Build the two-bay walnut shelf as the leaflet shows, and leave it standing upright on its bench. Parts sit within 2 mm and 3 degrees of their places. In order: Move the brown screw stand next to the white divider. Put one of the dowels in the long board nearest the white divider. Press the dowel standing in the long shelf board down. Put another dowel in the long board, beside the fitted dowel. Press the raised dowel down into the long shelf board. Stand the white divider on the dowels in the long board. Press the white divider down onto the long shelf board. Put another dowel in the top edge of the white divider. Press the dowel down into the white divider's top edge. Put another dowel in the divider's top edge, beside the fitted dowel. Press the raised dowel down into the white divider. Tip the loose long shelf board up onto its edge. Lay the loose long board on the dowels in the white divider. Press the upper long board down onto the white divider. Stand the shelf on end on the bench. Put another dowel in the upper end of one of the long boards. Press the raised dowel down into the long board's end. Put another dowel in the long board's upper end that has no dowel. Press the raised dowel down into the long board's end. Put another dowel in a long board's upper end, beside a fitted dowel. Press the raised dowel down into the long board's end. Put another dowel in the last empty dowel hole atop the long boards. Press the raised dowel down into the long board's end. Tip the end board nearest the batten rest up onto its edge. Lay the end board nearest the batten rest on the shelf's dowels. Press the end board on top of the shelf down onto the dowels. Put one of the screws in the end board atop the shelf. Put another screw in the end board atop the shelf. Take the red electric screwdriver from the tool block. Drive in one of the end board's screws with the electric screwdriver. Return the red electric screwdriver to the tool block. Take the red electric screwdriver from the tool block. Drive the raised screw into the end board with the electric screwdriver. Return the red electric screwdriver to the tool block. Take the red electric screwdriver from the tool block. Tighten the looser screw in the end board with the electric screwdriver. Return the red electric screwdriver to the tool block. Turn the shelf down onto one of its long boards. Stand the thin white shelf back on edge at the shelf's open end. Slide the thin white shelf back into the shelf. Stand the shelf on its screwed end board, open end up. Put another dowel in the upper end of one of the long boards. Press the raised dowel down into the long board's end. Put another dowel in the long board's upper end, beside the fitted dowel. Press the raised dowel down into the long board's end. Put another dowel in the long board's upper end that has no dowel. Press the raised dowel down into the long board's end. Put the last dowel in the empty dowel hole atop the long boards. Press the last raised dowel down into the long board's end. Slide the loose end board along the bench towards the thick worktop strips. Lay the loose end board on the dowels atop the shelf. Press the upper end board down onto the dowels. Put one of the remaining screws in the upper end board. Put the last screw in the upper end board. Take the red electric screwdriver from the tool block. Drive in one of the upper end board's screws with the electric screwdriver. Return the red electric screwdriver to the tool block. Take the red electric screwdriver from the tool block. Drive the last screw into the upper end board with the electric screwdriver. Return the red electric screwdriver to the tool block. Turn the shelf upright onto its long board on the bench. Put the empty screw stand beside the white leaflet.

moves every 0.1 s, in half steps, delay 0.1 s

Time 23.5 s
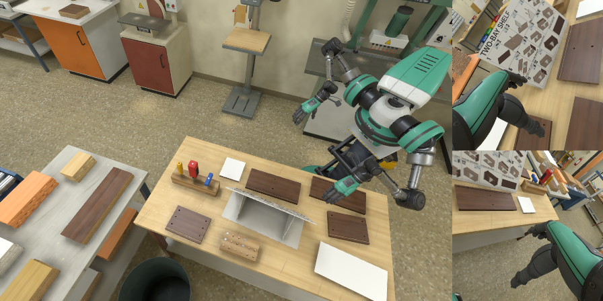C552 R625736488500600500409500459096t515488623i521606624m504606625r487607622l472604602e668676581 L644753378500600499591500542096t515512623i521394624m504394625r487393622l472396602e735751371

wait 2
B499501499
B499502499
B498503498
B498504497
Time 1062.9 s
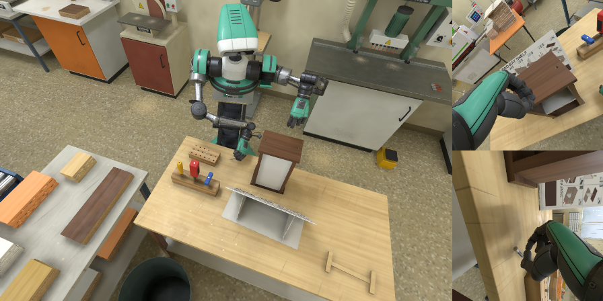C552 R526796461439579491515500401000t518539606i519553608m506543569r490541561l478540556e469740507 L589699443500600500532500595000t516458623i523447625m506449625r490459560l478459555e639700520

Rt500497500i499505500m500500503r500500502l500500502
R498498502501498492500t500491500i498511499m500501502r500500501l501500501
R496498501504496482500t500490500
R494500499505496476500i499506500
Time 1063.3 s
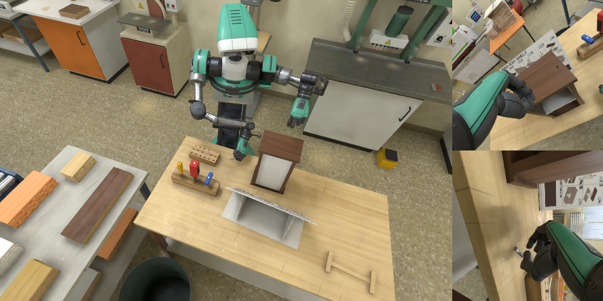C552 R526795461444582491516501401005t517533607i518562607m506544574r491540565l479539559e466740507 L589699443500600500532500595000t516458623i523447625m506449625r490459560l478459555e639700520

R492500499506494473500t500497500
R492498501506494471500
R494498501508494471500
R494500499508494471500
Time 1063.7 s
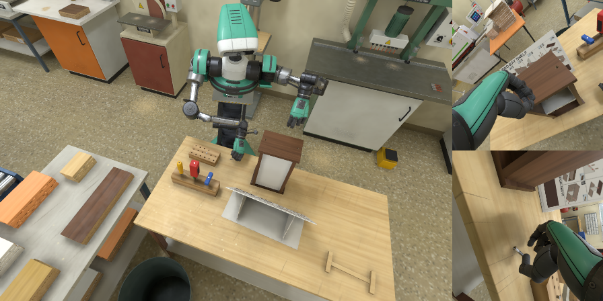C552 R525796461462592493520501402008t517530607i518563608m506544575r491540566l479539560e455742509 L589699443500600500532500595000t516458623i523447625m506449625r490459560l478459555e639700520

R492500499506494471500
R492500501506494469500
R494500501506494471500e449502517
R494500499505496474500
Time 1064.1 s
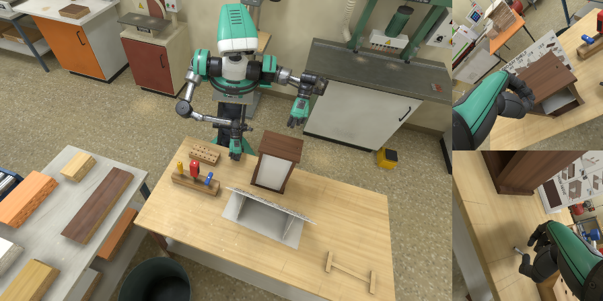C552 R524796461484599496525501403008t517530607i518563608m506544575r491540566l479539560e444743513 L589699443500600500532500595000t516458623i523447625m506449625r490459560l478459555e639700520

R494498499505496480500
R498498500504498488500
R500500500
R500500500
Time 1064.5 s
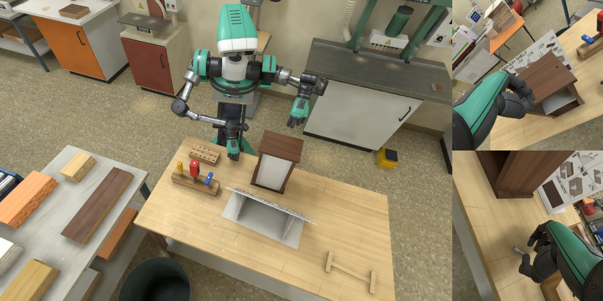C552 R524796461493600499527501404008t517530607i518563608m506544575r491540566l479539560e440744515 L589699443500600500532500595000t516458623i523447625m506449625r490459560l478459555e639700519

hold
R500502500
R500516502498502500500
R500528502
R500530502500502500500
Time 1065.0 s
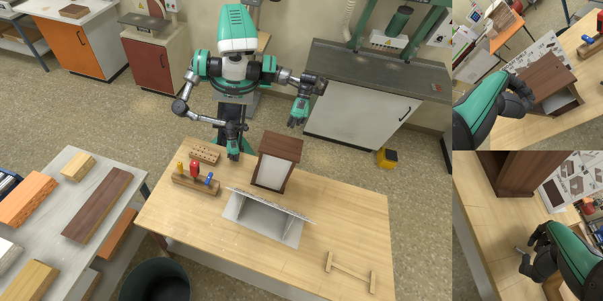C552 R524799461493600498526500403008t517530607i518563608m506544575r491540566l479539560e440745516 L589699443500600500532500595000t516458623i523447625m506449625r490459560l478459555e639700519

R500524502
hold
R500504500
hold
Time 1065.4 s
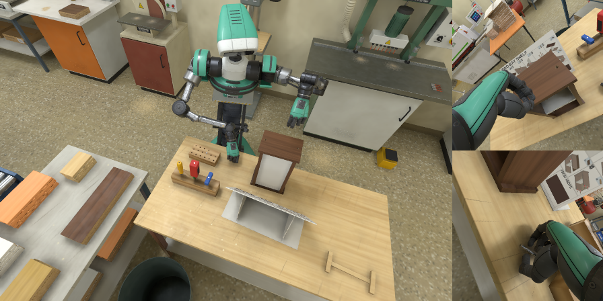C552 R524802461493600498525500403008t517530606i518563607m506544575r491540566l479539560e441746516 L589699443500600500532500595000t516458623i523447625m506449625r490459560l478459555e639700519

hold
R500502500i500501501
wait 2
Rt500505500i500496501
hold
Ri500495501
R500504502t500502500i500495500
Ri500495500
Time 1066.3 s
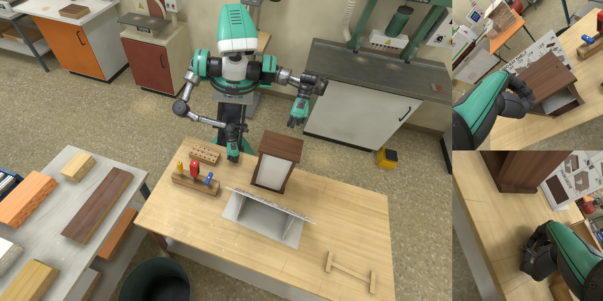C552 R524802461493600498525500403002t517535607i518559608m506544575r491540566l479539560e441746516 L589699443500600500532500595000t516458623i523447625m506449625r490459560l478459555e639700519

Rt500502500i500495500
Rt500502500i500495501
Rt500503500i500496500
Rt500500499i500499499m500500499
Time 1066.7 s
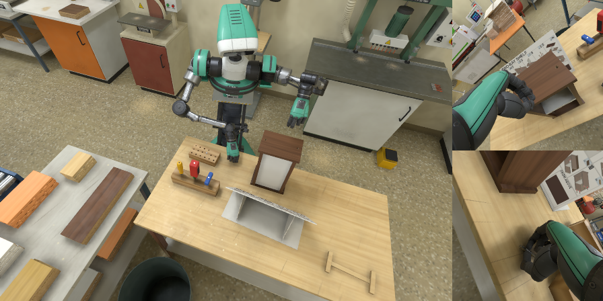C552 R524802461493600498525500403000t517536607i519554608m506544574r491540566l479539560e441746516 L589699443500600500532500595000t516458623i523447625m506449625r490459560l478459555e639700519

Rt501502497i501498497m500500497r499500498l500500498
Rr500500497l500500497
Rt501504498i501496499m500500497
Rm500500497r500500497l501500497
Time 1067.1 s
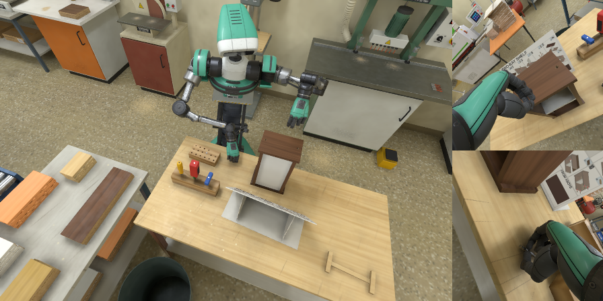C552 R524803461493600498525500403000t518537605i519554606m506544572r490540563l479539557e441746516 L589699443500600500532500595000t516458623i523447625m506449625r490459560l478459555e639700519

Rm500500497r500500497
Rt500503499i500497499m500500497l501501498
R500498502m500500497r500500497l500501498
R500492502
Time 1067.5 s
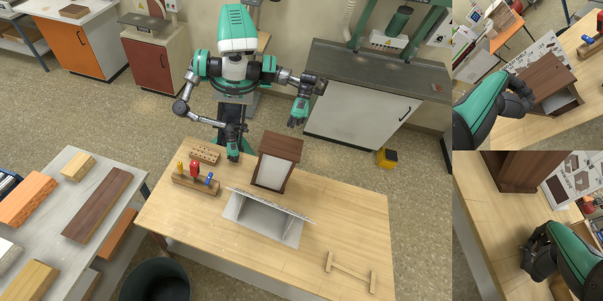C552 R524802461493600498525500403000t518537606i519554607m506544568r491540560l479539555e441746516 L589699443500600500532500595000t516458623i523447625m506449625r490459560l478459555e639700519

R500484500m500500497r499501498l500501498
R500480500
R500480500
R500480500i501496498m500501499r500501499l500501499
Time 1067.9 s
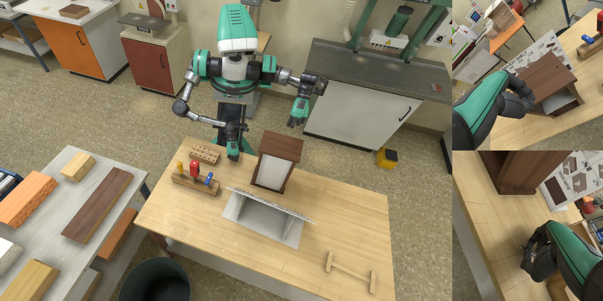C552 R524799461493600498525500403000t518537606i519554608m507544565r490541558l479541553e440745516 L589699443500600500532500595000t516458623i523447625m506449625r490459560l478459555e639700519

R500484500
hold
hold
hold
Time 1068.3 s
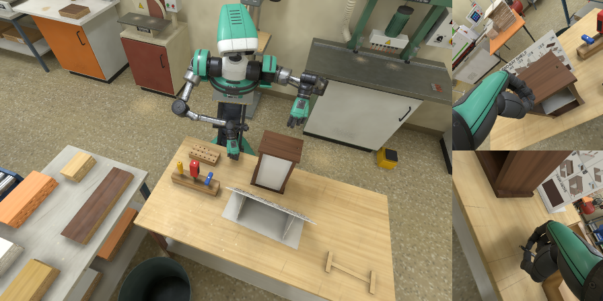C552 R524797461493600498525500403000t518537606i519553608m506545564r490542557l478541552e440745516 L589699443500600500532500595000t516458623i523447625m506449625r490459560l478459555e639700519

R500478500e497486494 L504500499503500508500
R500458500 L511500495508498517500
R500448500 L519498492511498526500
R500448500500502498500 L521498491512498530500
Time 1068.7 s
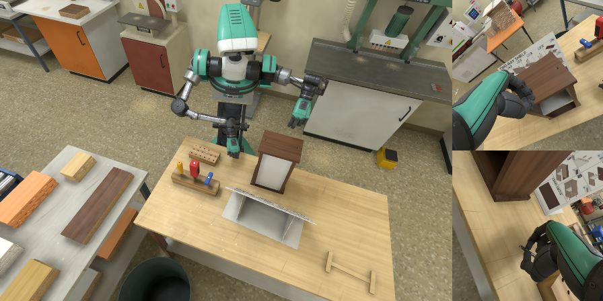C552 R524790461493600498525500403000t518537606i519553608m506545564r490542557l478541552e440742514 L590699442489599505531499595000t516458623i523447625m506449625r490459560l478459555e640700521

R500436500499502494500 L524500489514496532500
R500424498500504488500 L524500489514496532500
R501408496498506482500e483474494 L523500491514496532500
R503396494499508476500e483472494 L521500491514496532500
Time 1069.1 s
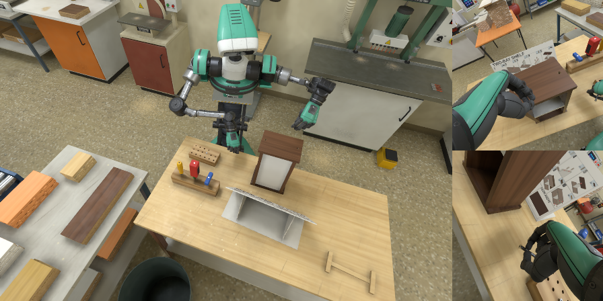C552 R525774461502600497522497403000t518537606i519553608m506545564r490542557l478541552e437738513 L594699441466593514529496596000t516458623i523447625m506449625r490459560l478459555e641702522

R503390494500510472500e485476494 L521502491514496532500
R505392495500510472500e489480494 L522502489514498532500
R503392494497510473500e493480493 L522502489514498532500
R503390494497510473500e497478494 L521502491514496532500
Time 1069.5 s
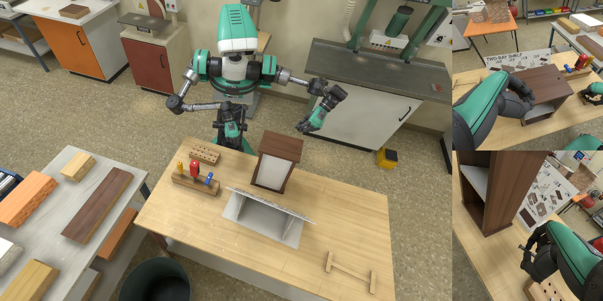C552 R526751459522597495514492401000t518537606i519553608m506545564r490542557l478541552e434733512 L598699439445580522529493596000t516458623i523447625m506449625r490459560l478459555e641704522

R503392496497510473500e499478492 L523504491514496532500
R505390495498508471500e504476488 L521502493514496530500
R505392495500508472500 L517504494513498526500
R505392493500510472500 L513502494508498519500
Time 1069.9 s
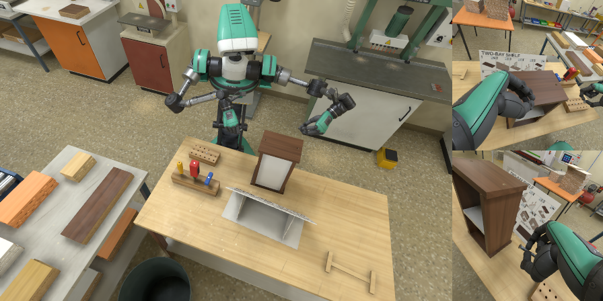C552 R528727458541591491505488401000t518537606i519553608m506545564r490542557l478541552e435728510 L602699437428564528528490595000t516458623i523447625m506449625r490459560l478459555e641705521

R509394491498510471500
R514400488498510469500 L502498500502500502500
R521418481496512467500 L500498502
R529438476497512465500
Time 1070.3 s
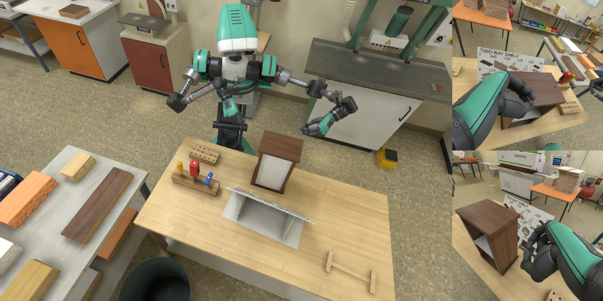C552 R531706455559580486494487401000t518537606i519553608m506545564r490542557l478541552e440724506 L602699437426560529528490595000t516458623i523447625m506449625r490459560l478459555e640706521

R534460470497512465500
R539476467497512465500e525516495
R541488467497512465500t500503500i500496497r500501500
R541498467497514465500
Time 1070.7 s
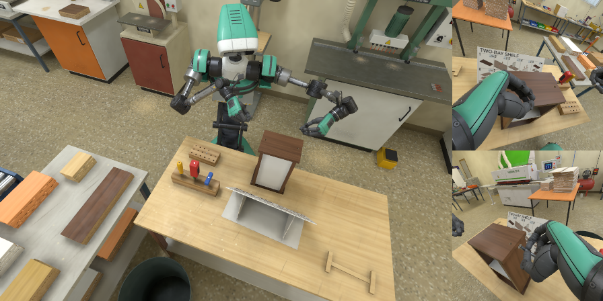C552 R540699448575562479483488402000t518537606i519553608m506545564r490542557l478541552e445728505 L602699437426560529528489595000t516458623i523447625m506449625r490459560l478459555e640706521

R540504469497514463500
R541504467497512463500e526528505
R541504465497512465500e522516503
R541504465497512465500e530520502
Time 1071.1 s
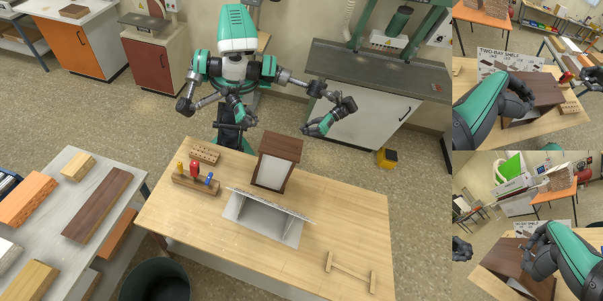C552 R549699440586541470471492405000t518537607i519553608m507545564r490543557l478541552e451733505 L602699437426560529528490595000t516458623i523447625m506449625r490459560l478459555e640706521

R543506467497512463500e546532506
R543506467499514466500
R540508471498512467500
R536516474498510471500
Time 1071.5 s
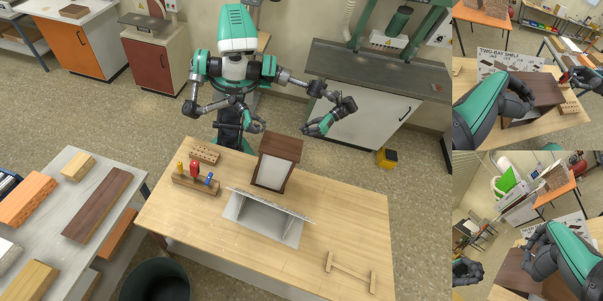C552 R558700433591518462462499408000t518537607i519553608m507545564r490543557l478541552e462740507 L602699437426560529528490595000t516458623i523447625m506449625r490459560l478459555e640706521

R522528483497508479500
R509534493
R502524500
hold
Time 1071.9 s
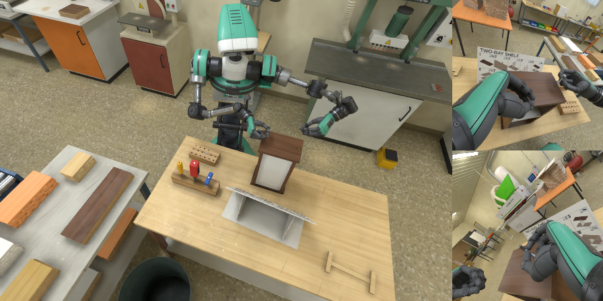C552 R561705430591509459459501409000t518537607i519553608m507545564r490543557l478541552e466746510 L602699437426560529528489595000t516458623i523447625m506449625r490459560l478459555e640706521

hold
R500500500
hold
R498506500498500498500
R496514501496500497500e491510507
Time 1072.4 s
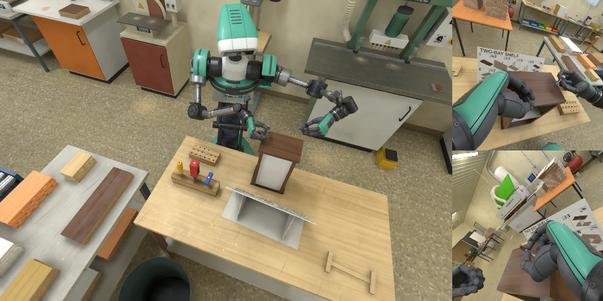C552 R561706430591509459459501409000t518537607i519553608m507545564r490543557l478541552e466747511 L603699437426560529528490595000t516458623i523447625m506449625r490459560l478459555e640706521

R494516501494500497500e489512507
R494514499
R496510499
R498502500498500500500
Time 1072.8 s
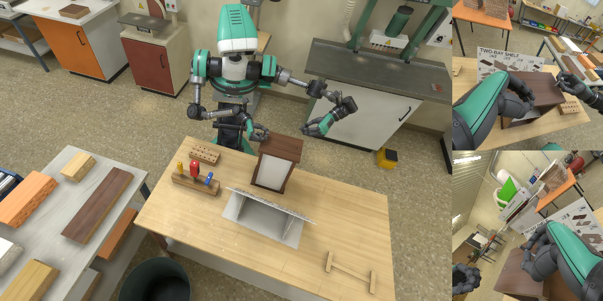C552 R560709430591507459459499409000t518537607i519553608m507545564r490543557l478541552e465749512 L602699437426560529528489595000t516458623i523447625m506449625r490459560l478459555e640706521

hold
hold
R500504500
R500508502
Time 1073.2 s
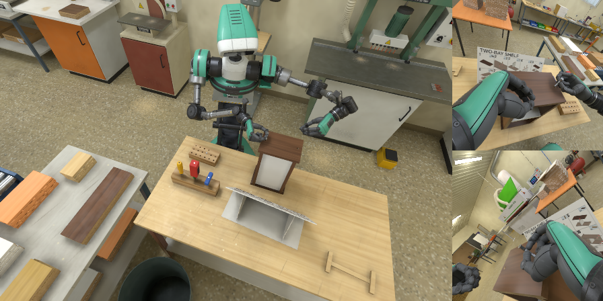C552 R560709430591506459459499409000t518537607i519553608m507545564r490543557l478541552e465749512 L602699437426560529528490595000t516458623i523447625m506449625r490459560l478459555e640706521

R500512502
R500512502
R500512500
R500512500
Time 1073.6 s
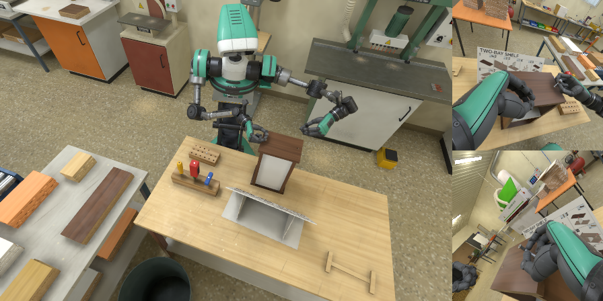C552 R560712431591506459459499409000t518537607i519553608m507545564r490543557l478541552e465751514 L602699437426560529528489595000t516458623i523447625m506449625r490459560l478459555e640706521

hold
hold
hold
Rt501502499i501497498
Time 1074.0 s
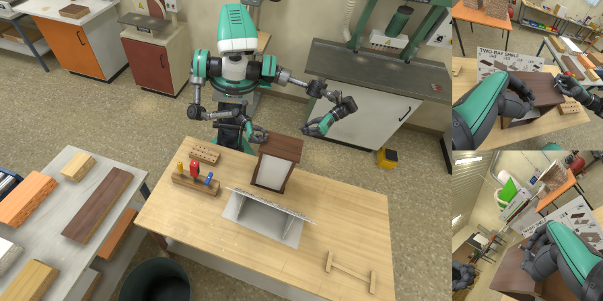C552 R560712431591506459459498409000t518537607i519553608m506545564r490543557l478541552e464751514 L602699437426560529528490595000t516458623i523447625m506449625r490459560l478459555e640706521

Rt500501500i500499500
Rt500499500i500501500
Rt500498500
Rt500498500i500502500
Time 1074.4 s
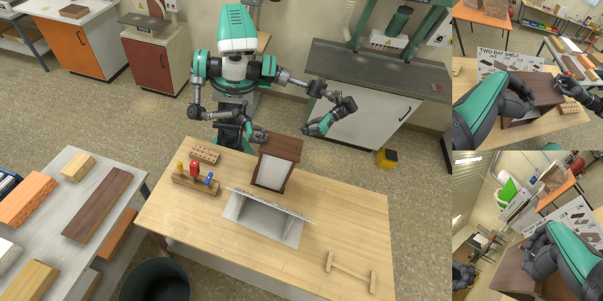C552 R560712431591506459459498409000t518535607i519554608m506545564r490543557l478541552e464751514 L602699437426560529528490595000t516458623i523447625m506449625r490459560l478459555e640706521

Rt500497500i500503500
Rt500494501i499507500m500500502r500499501l500499501
Rt500495500i499508500m500498504r500498504l500498503
Rm500499505r500499504l501498503
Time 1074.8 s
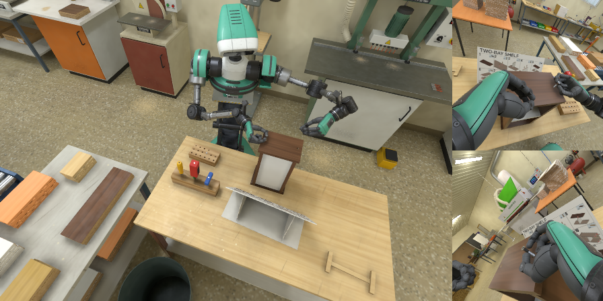C552 R560712431591506459459498409007t518530607i518561608m506544565r490541559l478540553e464751514 L602699437426560529528490595000t516458623i523447625m506449625r490459560l478459555e640706521

Rt500500499m500498508r500499503l501499505
Rm500501510r500500502
Rm500501509r500500502l500500503
Rm500502506r500500502l500500502
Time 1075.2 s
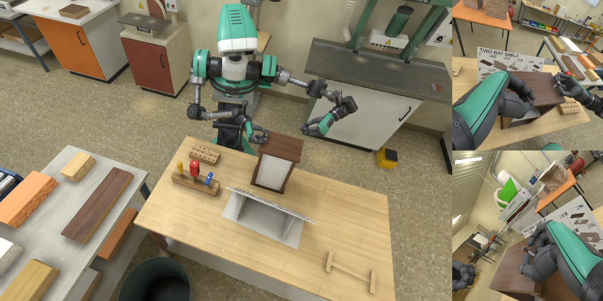C552 R560712431591506459459498409008t518530606i518564608m506543575r490541563l479539558e464751514 L602699437426560529528490595000t516458623i523447625m506449625r490459560l478459555e640706521

Rm500502504r500500502l500500502
Rr500500502
Rr500500502
R496504497
R485500504
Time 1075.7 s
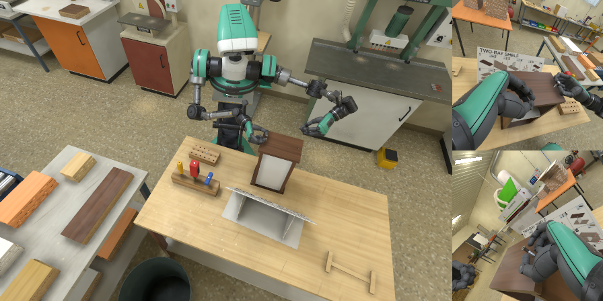C552 R560712431591506459459498409009t518530606i518564608m506544578r490541566l479539560e464751514 L602699437426560529528490595000t516458623i523447625m506449625r490459560l478459555e640706521

R472496510m500501500
R457488519m500501498e461502507
R450486524m500500497e452500510
R450486524e454500510
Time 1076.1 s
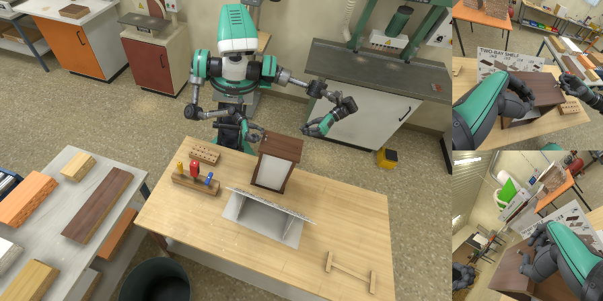C552 R552711434591506458458498409009t518530606i518564608m506545577r490541566l479539560e457752516 L603699437426560529528490595000t516458623i523447625m506449625r490459560l478459555e640706521

R461490519m500499498
R479494509
hold
Rm500499499
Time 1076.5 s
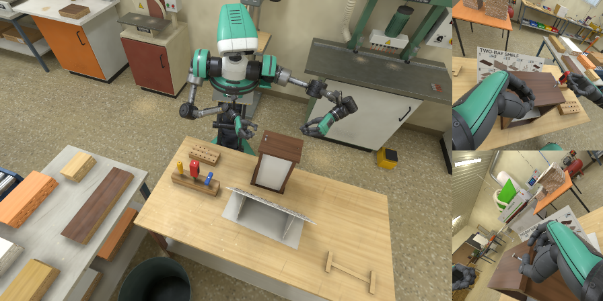C552 R547709437591506459459499409009t518530606i518564608m506544575r490541566l479539560e452752517 L602699437426560529528489595000t516458623i523447625m506449625r490459560l478459555e640706521

hold
Ri500501500
Rt500495506i499506508m499500506
Rt500483515i500520516m499506525
Rt499470518i503533516m499531545
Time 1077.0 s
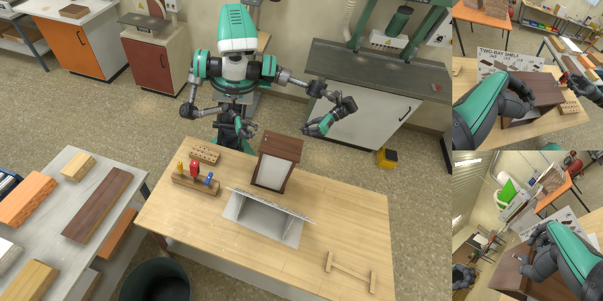C552 R547709437591506459459499409019t518524613i517573618m504543584r490541566l479539560e452752517 L602699437426560529528490595000t516458623i523447625m506449625r490459560l478459555e641706521

Rt500465510i505532507m502555542
Rt499476502i503517500m504551525
Rt498487498m500534505
Rm499516500
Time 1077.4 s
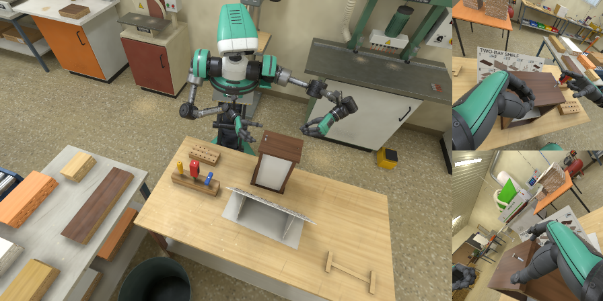C552 R547709437591506459459499409096t517490624i523606624m508598625r490541566l479539560e452752517 L602699437426560529528490595000t516458623i523447625m506449625r490459560l478459555e641706521

Ri501500500
hold
R500492500
R498470500
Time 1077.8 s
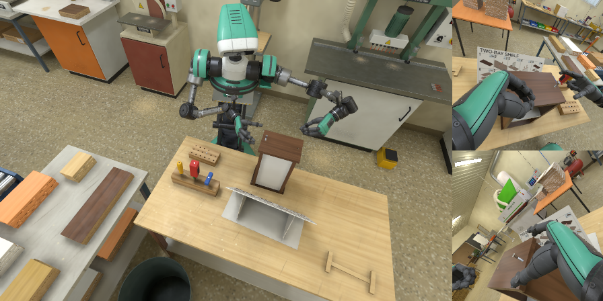C552 R547709437591506459459499409096t515488623i524606624m506606625r490541566l479539560e452752517 L602699437426560529528489595000t516458623i523447625m506449625r490459560l478459555e641706521

R500444502e497466473
R500422502e489438458
R500412500e490428454
R500424500e491434462
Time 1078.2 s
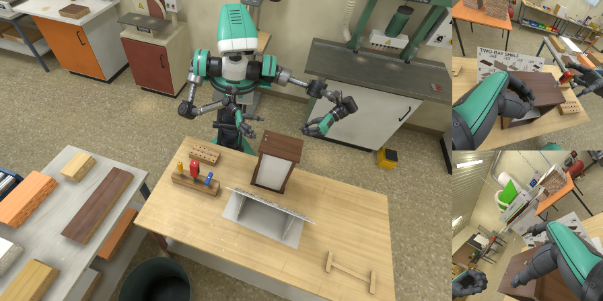C552 R547694437591506459459499409096t515488623i524606624m506606625r490541566l479539560e451741509 L602699437426560529528490595000t516458623i523447625m506449625r490459560l478459555e641706521

R500446502e489446474
R498472500
hold
hold
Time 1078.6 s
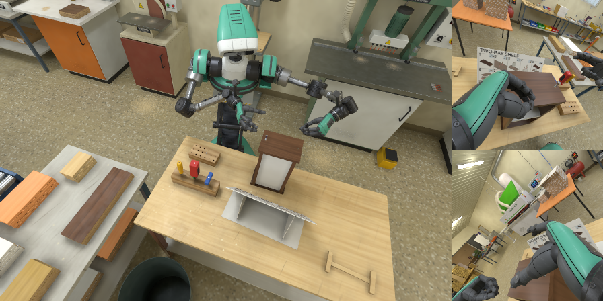C552 R547687437591506459459499409096t515488623i524606624m506606625r490541566l479539560e449734506 L602699437426560529528490595000t516458623i523447625m506449625r490459560l478459555e640706521

hold
B500503500
B501512500
B502523500
B502532500
